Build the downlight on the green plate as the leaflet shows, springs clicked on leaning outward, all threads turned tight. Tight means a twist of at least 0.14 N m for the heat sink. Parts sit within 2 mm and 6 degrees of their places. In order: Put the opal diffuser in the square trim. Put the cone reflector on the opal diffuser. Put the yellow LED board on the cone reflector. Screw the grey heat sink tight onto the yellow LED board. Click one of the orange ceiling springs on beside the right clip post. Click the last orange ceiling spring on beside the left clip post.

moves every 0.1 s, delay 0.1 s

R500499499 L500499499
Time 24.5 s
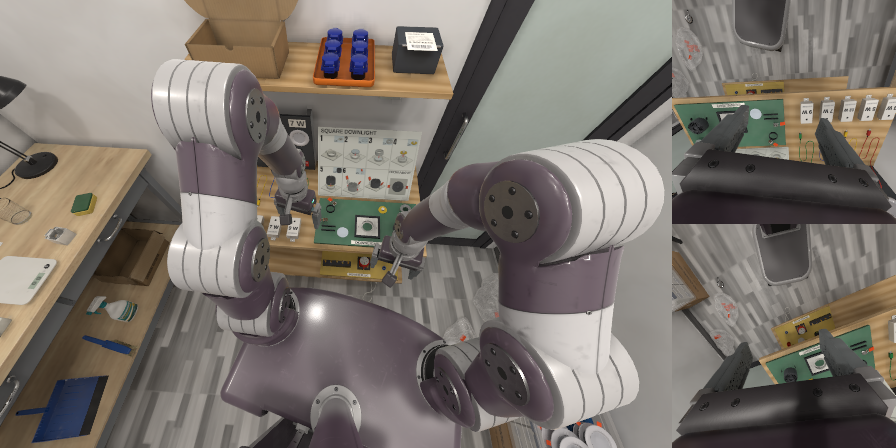C560 R533667304500600499405500531094e540546275 L469660341500600501405500532094e463545302

B504498505
B515492517
B529486531
B541481543
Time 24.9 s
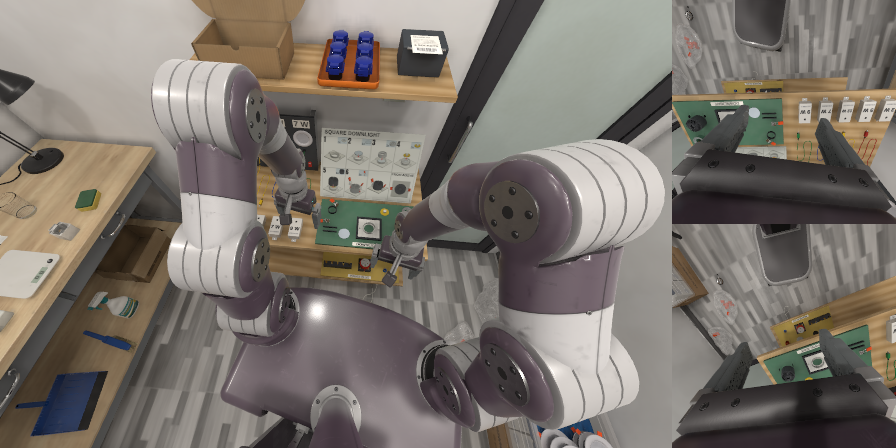C560 R534666305501600500405501531094e541546275 L469659342501600501405500532094e465545304

B547478550
B547478550
R500500500 B540481543
B530486533
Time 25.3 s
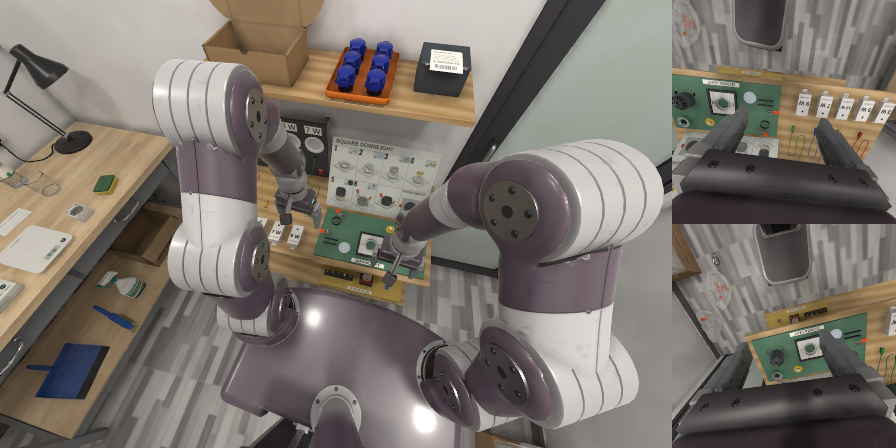C560 R532667304500600499405500531094e536546271 L468660341500600500405500532094e460545300

B515493517
hold
hold
hold
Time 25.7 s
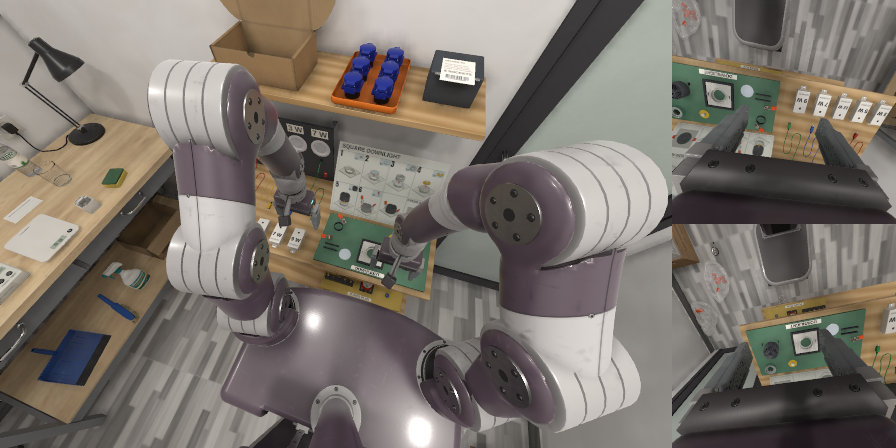C560 R532667303500600499405500531094e539546273 L468660340500600500405500532094e462544301

hold
hold
hold
hold
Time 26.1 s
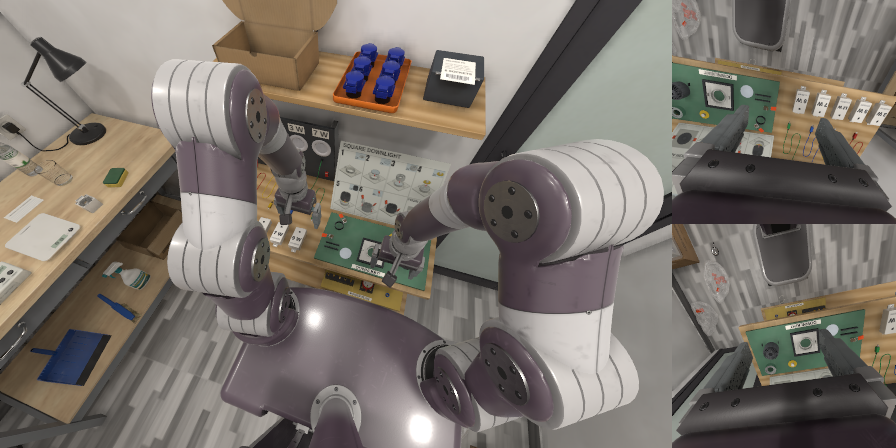C560 R533667304500600499405500531094e540546274 L468660341500600500405500532094e463545302

hold
R500500498500500500468 L500500497500500500468
R505505504 L504507499500503500500
R511512512 L510516501500507500500
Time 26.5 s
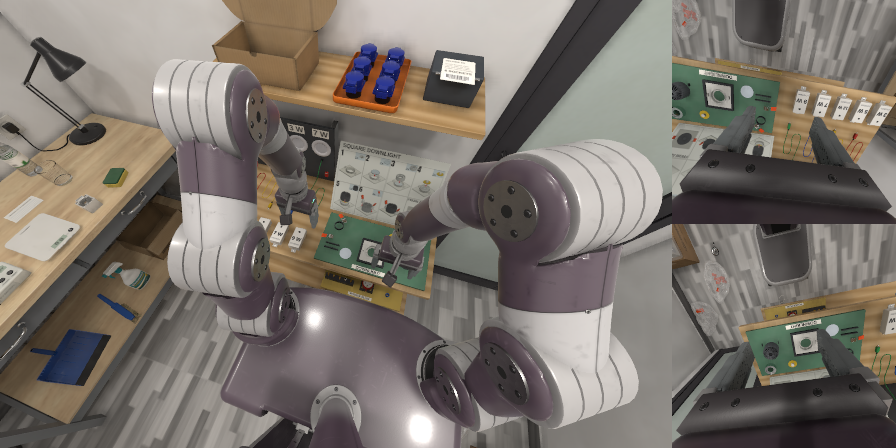C560 R533667305500600499405500531073e540547275 L469660342500600500405500532063e463545303

R518520521 L517527503500512500500
R524527526 L521536503500518500500
R526529528 L523539503501523500500
R526529529 L525540502501526499500
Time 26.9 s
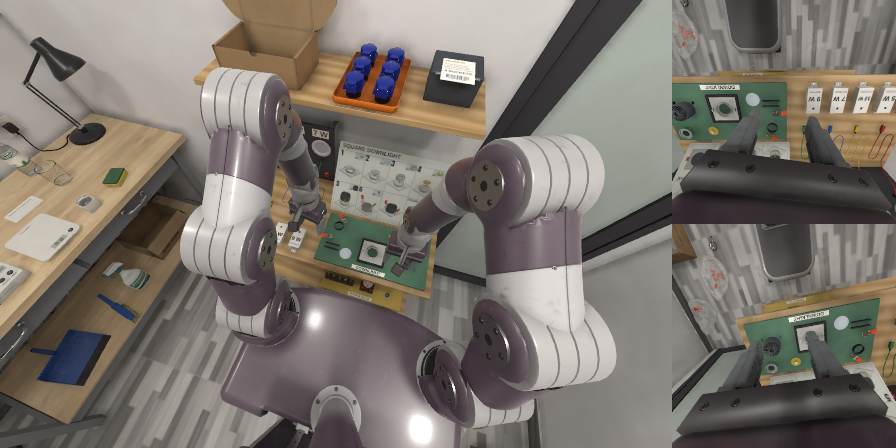C560 R541677314500600498405500531062e543554286 L476674342500600500415500552062e468552312

R526529528 L524540501501529499500
R526529527502499499500 L523541501501531499500
R526529528 L524541502501531499500
R526529529 L525541502501531500500
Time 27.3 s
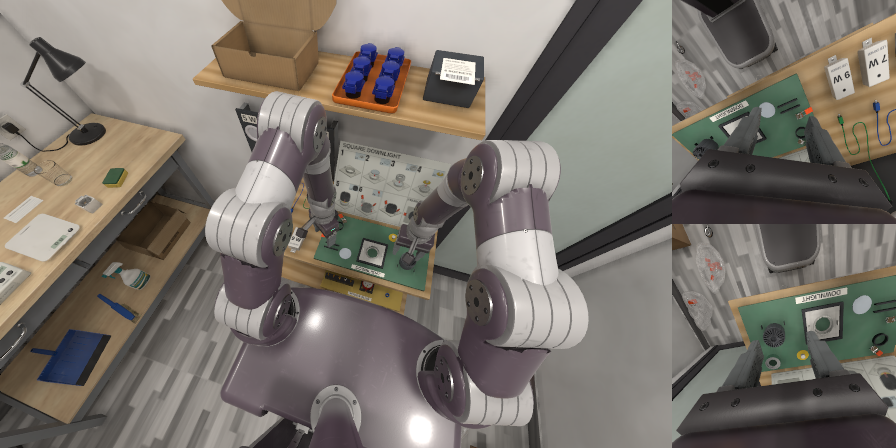C560 R553691326500600499405500531062e550566299 L487693343500600500446500584062e478566324

R526529529 L524541502501529500500
R526530529 L524541502501528499500
R526530528 L524540502501525499500
R526528529 L522537502501520499500
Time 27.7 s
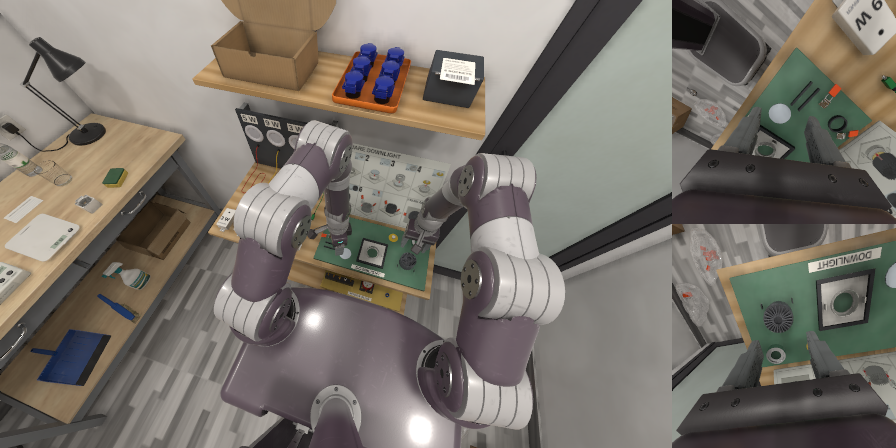C560 R564705339499600499405500531062e558582309 L497711344500600500486500599062e489583330

R525528528 L516528501501514499500
R524527526 L511518500501508499500
R519521521 L506509500
R512513514
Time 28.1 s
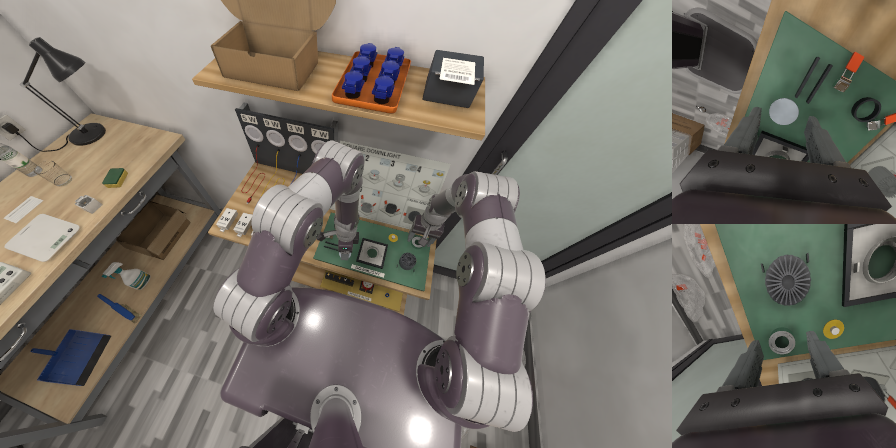C560 R574717351499600499405500531062e565599314 L503723345501600501505499600062e495596332

R505506507
R501501502
R500499499501500499500
hold
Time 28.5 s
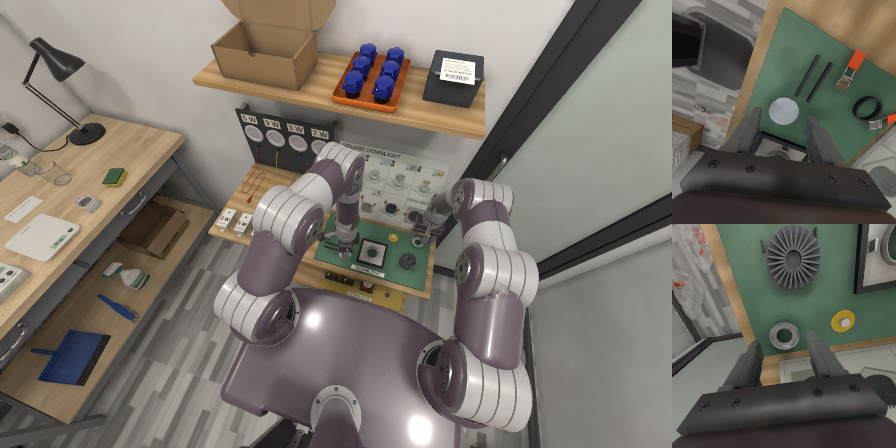C560 R577720354500600500405500531062e567605315 L504723345501600501504499600062e495597332

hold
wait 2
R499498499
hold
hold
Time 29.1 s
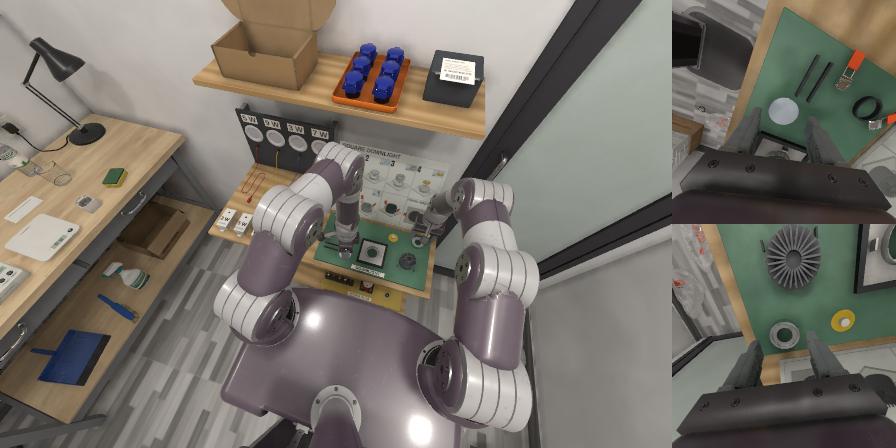C560 R577720354500600500405500531062e567604315 L504723345501600501504499600062e495597332

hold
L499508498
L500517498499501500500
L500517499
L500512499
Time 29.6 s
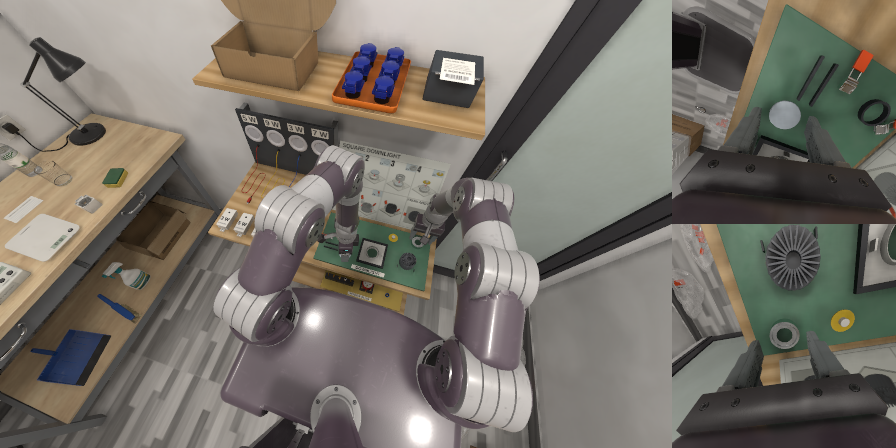C560 R577720354500600500405500531062e567604315 L504727345501600500505500600062e496601333

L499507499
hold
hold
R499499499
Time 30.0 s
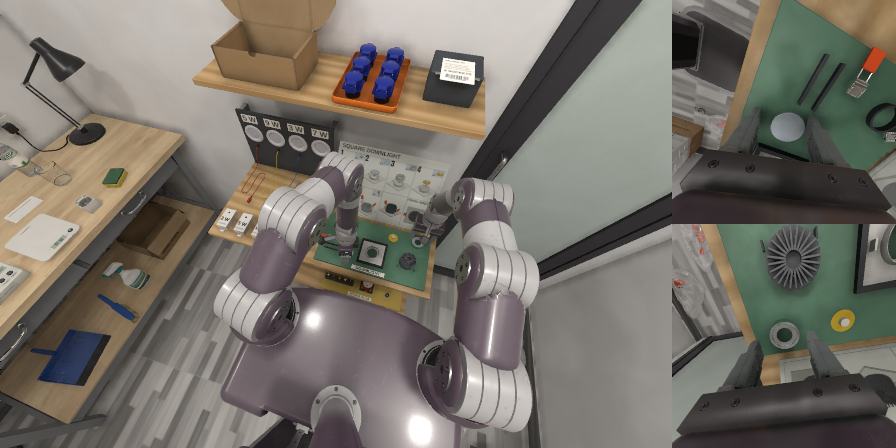C560 R577720354500600500405500531062e567604315 L504730345501600500505499600062e496604333

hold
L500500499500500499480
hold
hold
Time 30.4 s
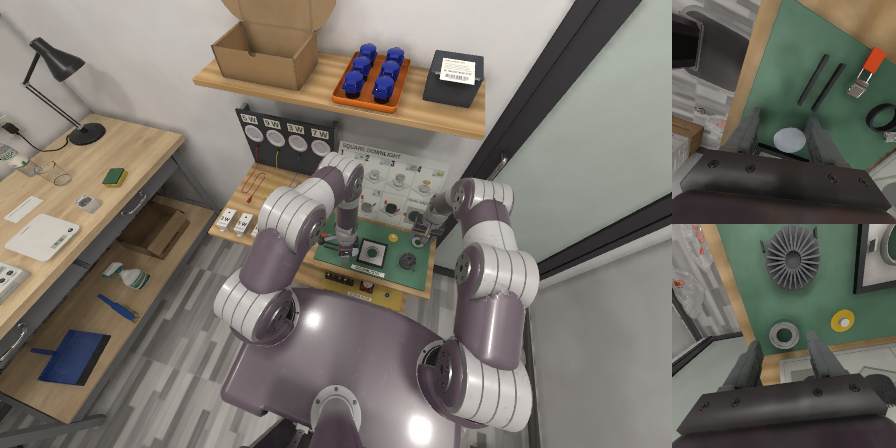C560 R577720354500600500405500531062e567604315 L503730345501600500504500600052e495604333

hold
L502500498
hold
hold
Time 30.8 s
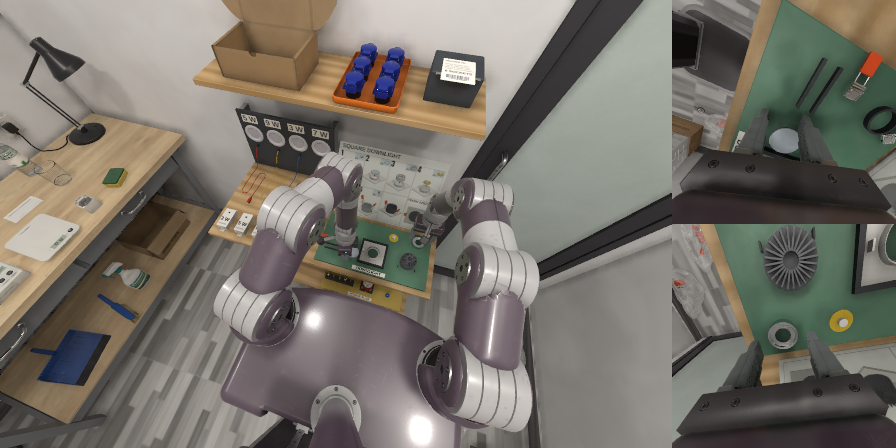C560 R577720354500600500405500531062e567604315 L503730345501600501505499600042e495604332

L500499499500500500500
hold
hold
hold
